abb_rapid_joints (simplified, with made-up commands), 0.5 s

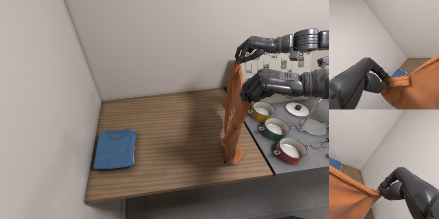R joints 107 45 -100 86 48 -35 57, 692 -210 356, 55 11 -83, 81 16 56, 0, tips 13 40 125, 23 45 124, 6 52 126, -10 43 56, -22 42 51. L joints 124 18 -107 99 51 -84 98, 581 53 395, 50 12 -85, -83 -19 -52, 0, tips 14 -36 125, 25 -47 125, 7 -50 127, -10 -43 56, -22 -41 51. Torso joints 304. Base. Camera 511 531 764, 45 -56 -69, -81 -59 -4
T_ROB_R: MoveAbsJ [107.1,45.0,-99.6,85.8,48.4,-35.3,56.6], v10, fine, tool0;
T_ROB_R: g_MoveTo 0.0;
T_ROB_R: Set_thumb [13.2,39.7,125.1];
T_ROB_R: Set_index [23.4,45.4,124.0];
T_ROB_R: Set_middle [6.3,52.0,125.7];
T_ROB_R: Set_ring [-9.8,42.8,55.6];
T_ROB_R: Set_little [-21.7,41.9,51.0];
T_ROB_L: MoveAbsJ [124.1,18.4,-106.8,99.4,50.5,-83.8,97.5], v10, fine, tool0;
T_ROB_L: g_MoveTo 0.0;
T_ROB_L: Set_thumb [13.6,-35.5,124.9];
T_ROB_L: Set_index [24.7,-47.1,124.7];
T_ROB_L: Set_middle [7.0,-49.7,126.5];
T_ROB_L: Set_ring [-9.8,-42.6,55.8];
T_ROB_L: Set_little [-22.0,-41.5,50.7];
Set_torso [304.5];
Set_base [0.0,0.0,0.0];

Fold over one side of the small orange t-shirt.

T_ROB_R: MoveAbsJ [101.3,33.6,-100.5,68.3,51.0,-28.8,52.6], v200, fine, tool0;
T_ROB_R: Set_thumb [21.6,85.9,97.4];
T_ROB_R: Set_index [17.0,27.8,113.8];
T_ROB_R: Set_middle [3.6,30.2,111.5];
T_ROB_R: Set_ring [-9.9,43.0,55.3];
T_ROB_R: Set_little [-21.2,41.4,51.5];
T_ROB_L: MoveAbsJ [116.9,19.5,-109.5,90.4,45.8,-75.0,94.4], v200, fine, tool0;
T_ROB_L: Set_thumb [17.3,-58.8,116.1];
T_ROB_L: Set_index [20.7,-38.4,121.3];
T_ROB_L: Set_middle [4.8,-37.3,119.4];
T_ROB_L: Set_ring [-9.9,-42.8,55.6];
T_ROB_L: Set_little [-21.7,-41.5,50.6];
Set_base [0.1,0.2,0.0];
